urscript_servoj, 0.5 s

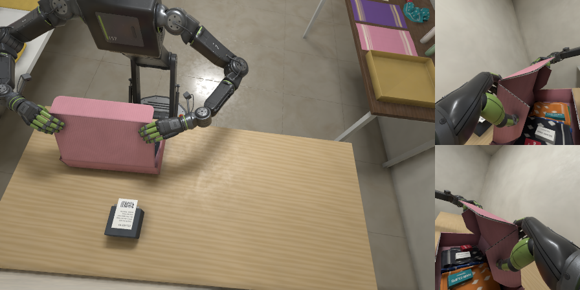R joints 33 61 -38 99 143 -41 -59, 482 -175 218, 11 75 -65, 52 51 68, 63, tips 14 8 125, 20 87 125, 4 85 125, -12 81 121, -27 83 109. L joints 33 62 -39 102 144 -38 -59, 475 167 219, 12 -76 -64, -54 50 -68, 65, tips 14 -7 124, 21 -89 125, 4 -85 125, -13 -82 122, -28 -84 109. Torso joints 435. Base. Camera 910 390 1082, -43 5 -90, -8 99 10
servoj([0.5838, 1.0643, -0.6614, 1.7271, 2.4978, -0.7211, -1.0234]) # right
rq_move(88) # right
set_thumb([0.014, 0.008, 0.125]) # right
set_index([0.020, 0.087, 0.125]) # right
set_middle([0.004, 0.085, 0.125]) # right
set_ring([-0.012, 0.081, 0.121]) # right
set_little([-0.027, 0.083, 0.109]) # right
servoj([0.5680, 1.0818, -0.6753, 1.7751, 2.5219, -0.6674, -1.0258]) # left
rq_move(83) # left
set_thumb([0.014, -0.007, 0.124]) # left
set_index([0.021, -0.089, 0.125]) # left
set_middle([0.004, -0.085, 0.125]) # left
set_ring([-0.013, -0.082, 0.122]) # left
set_little([-0.028, -0.084, 0.109]) # left
set_torso([0.435])
set_base([0.000, 0.000, 0.0000])

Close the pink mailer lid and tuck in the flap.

servoj([0.4959, 1.0654, -0.6037, 1.7598, 2.5144, -0.7125, -1.1138]) # right
rq_move(89) # right
set_thumb([0.015, 0.008, 0.125]) # right
set_index([0.021, 0.085, 0.125]) # right
set_middle([0.004, 0.086, 0.125]) # right
servoj([0.4426, 1.0614, -0.5603, 1.8081, 2.4889, -0.6718, -1.0757]) # left
rq_move(88) # left
set_thumb([0.015, -0.008, 0.124]) # left
set_index([0.021, -0.087, 0.125]) # left
set_base([0.000, 0.000, 0.0002])
